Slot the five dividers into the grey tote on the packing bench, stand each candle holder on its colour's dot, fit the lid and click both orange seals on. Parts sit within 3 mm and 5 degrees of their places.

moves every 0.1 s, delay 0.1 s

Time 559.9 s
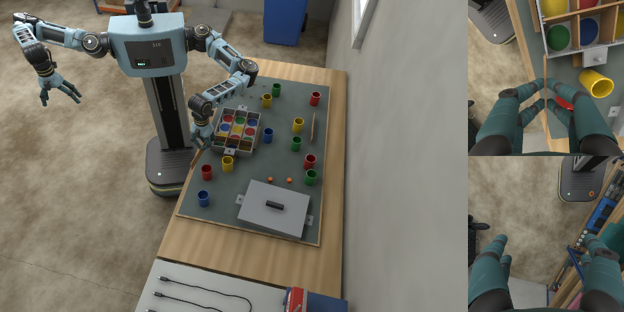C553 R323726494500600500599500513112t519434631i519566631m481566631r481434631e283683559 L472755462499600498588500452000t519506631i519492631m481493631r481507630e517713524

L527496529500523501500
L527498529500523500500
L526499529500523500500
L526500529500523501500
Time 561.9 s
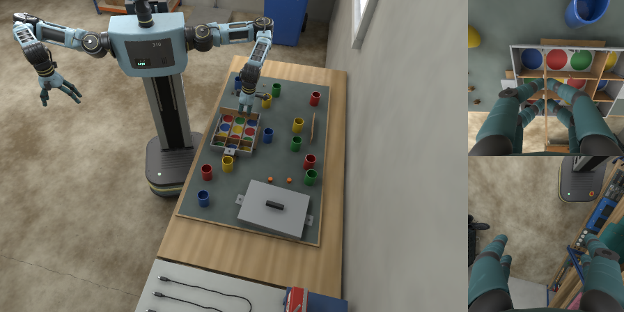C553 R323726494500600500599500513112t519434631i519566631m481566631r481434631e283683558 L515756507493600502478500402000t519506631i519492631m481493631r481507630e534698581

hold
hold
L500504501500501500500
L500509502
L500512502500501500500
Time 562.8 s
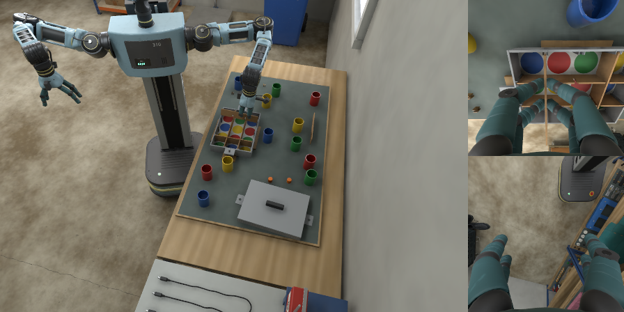C553 R323726494500600500599500513112t519434631i519566631m481566631r481434631e283683558 L515760507493600502476500403000t519506631i519492631m481493631r481507630e534698581

L501502501499500498500
L500503501499500496500
L499504501499500495500
L498509501499500496500
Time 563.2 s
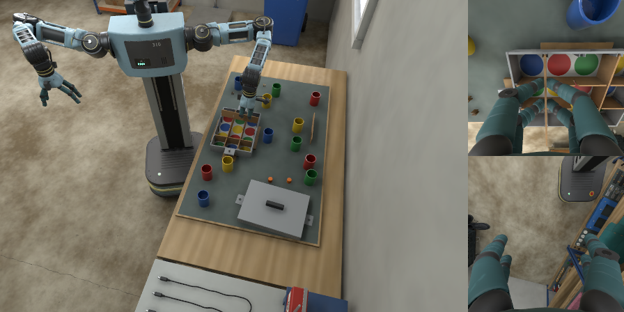C553 R323726494500600500599500513112t519434631i519566631m481566631r481434631e283683558 L516761507495600501476500403000t519506631i519492631m481493631r481507630e534698581

L497513502499500497500
L498517502
L498518501
L499516501500500499500
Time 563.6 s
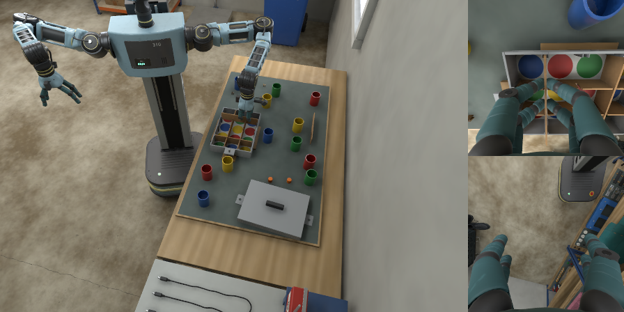C553 R323726494500600500599500513112t519434631i519566631m481566631r481434631e283683558 L515766507499600500476500403000t519506631i519492631m481493631r481507630e534698580

L499512501
hold
L500502501
hold
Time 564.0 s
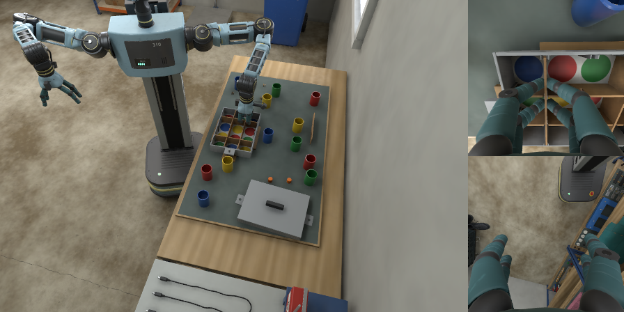C553 R323726494500600500599500513112t519434631i519566631m481566631r481434631e283683558 L515770507500600501476501403000t519506631i519492631m481493631r481507630e534699579

hold
Lt500494497i500511495m500509496r500491496
L500499501t500499500i500499500m500499500r500500501
Lt500502500i500498500m500498500r500502500
Lt500504500i500496500m500496500r500504500
Lt500509499i500493499m500493499r500508499
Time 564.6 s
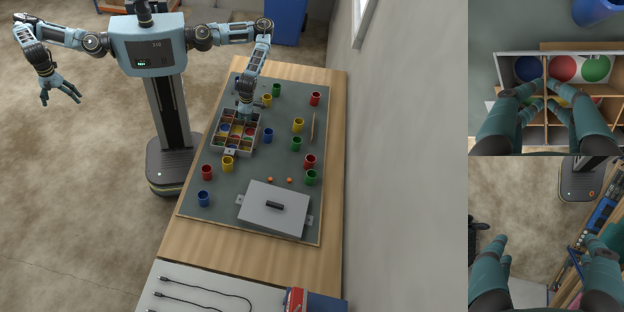C553 R323726494500600500599500513112t519434631i519566631m481566631r481434631e283683558 L515770507500600501476500403002t519507632i519490632m481491631r481508631e534699579

Lm500493500r500508500
Lt500505500i500497500m500496500r500504500
L500498501
L502489501500499500500
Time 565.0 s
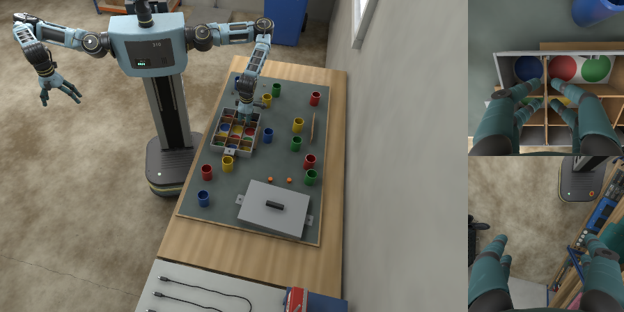C553 R323726494500600500599500513112t519434631i519566631m481566631r481434631e283683558 L515770507500600501476501403015t519515631i519484631m481485631r481515631e534699579

L507480501500496501500
L518473501500490501500
L529473502500484502500i500499500m500499500r500501500
L536478502500480502500
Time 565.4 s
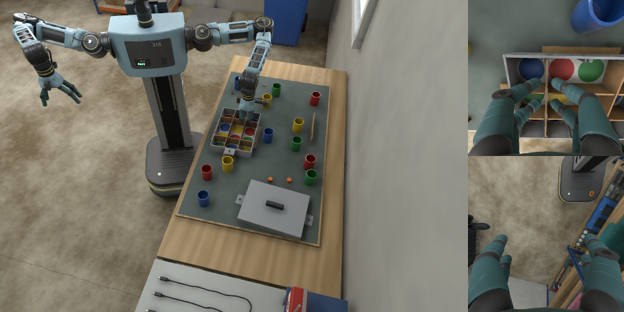C553 R323726494500600500599500513112t519434631i519566631m481566631r481434631e283683558 L519763507499600500483500402015t519516631i519485631m481485631r481515631e534697582

L539486503500478502500e499500507
L540492502500477502500
L540496502500477502500
L540498502500477502500
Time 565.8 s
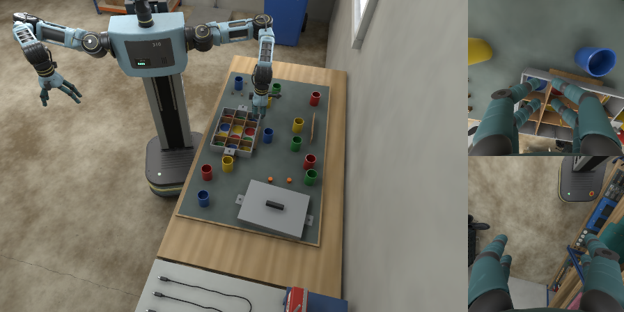C553 R323725494500600500599500513112t519434631i519566631m481566631r481434631e283683558 L531759507496600500506500400016t519516631i519484631m481484631r481516631e533697584

L539499502499478502500
L539500502499478502500
L539500503499478501500
L540500503499477501500
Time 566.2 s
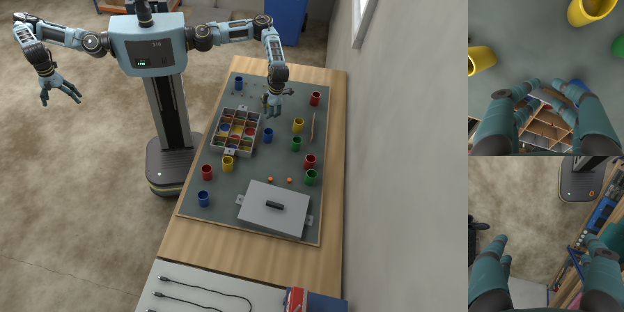C553 R323726494500600500599500513112t519434631i519566631m481566631r481434631e283683558 L545758508493600498533501406016t519516631i519484631m481484631r481516631e534697583

L540499503499477501500
L540499502498477501500
L539499502498477501500
L539500502498478501500
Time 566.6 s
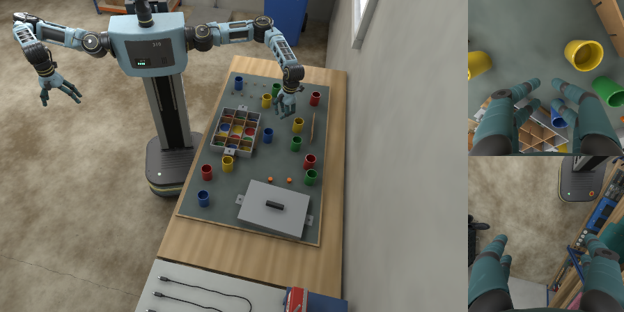C553 R323726494500600500599500513112t519434631i519566631m481566631r481434631e283683558 L559759508491599495558501418016t519516631i519484631m481484631r481516631e534698581

L539500503498478501500
L539500503498478501500
L539499503498477500500
L539499502498477500500
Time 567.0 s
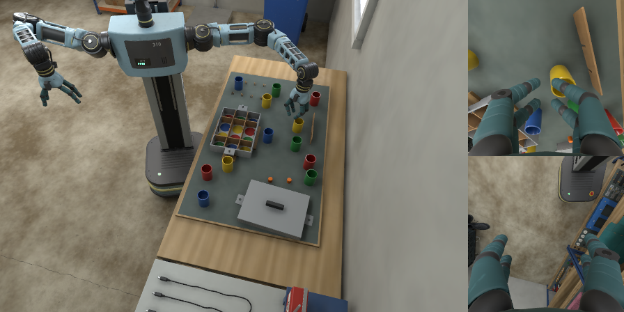C553 R323725494500600500599500513112t519434631i519566631m481566631r481434631e283683558 L573759508491599490578501437016t519516631i519484631m481484631r481516631e535700577

L539499502498477500500
L538499502498478500500
L536499501498479500500
L529499501498483500500
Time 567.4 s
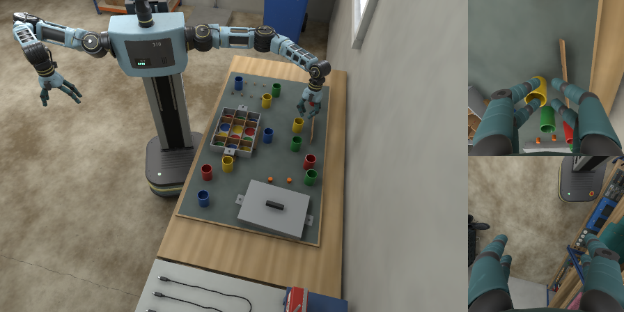C553 R323725494500600500599500513112t519434631i519566631m481566631r481434631e283683558 L587759509493599486592501461016t519516631i519484631m481484631r481516631e535703569

L520500501499488499500
L511500501500493499500
hold
hold
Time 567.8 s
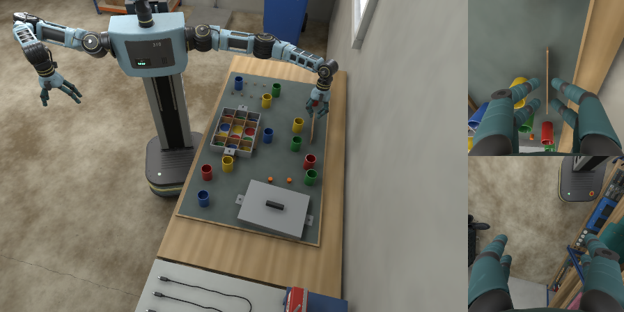C553 R324725494500600500599500513112t519434631i519566631m481566631r481434631e283683558 L596759509495598483597501477016t519516631i519484631m481484631r481516631e534705560

hold
hold
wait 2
L498498500
hold
